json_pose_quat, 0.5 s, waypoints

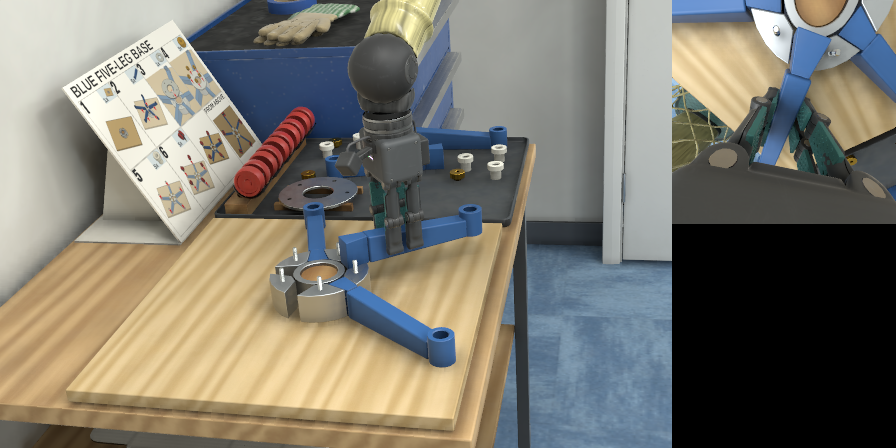R 638 -130 85, -1 0 -100, 51 -86 0, 25. Base. Camera 481 1058 657, 18 -89 -42, -98 -15 -10
{"arm": {"position": [0.638, -0.130, 0.085], "rotation": [0.001, -0.965, -0.264, 0.006], "gripper": 0.025}, "base": [0.000, 0.000, 0.000]}

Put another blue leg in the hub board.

{"arm": {"position": [0.638, -0.130, 0.073], "gripper": 0.000}}
